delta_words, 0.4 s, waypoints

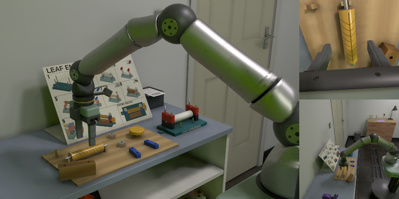R -207 495 1073, 0 100 0, 65 0 -76, 67. Base. Camera 576, 0 32 95, 100 0 0

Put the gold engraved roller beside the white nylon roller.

R right 1 down 45 tipaway 0 close 11
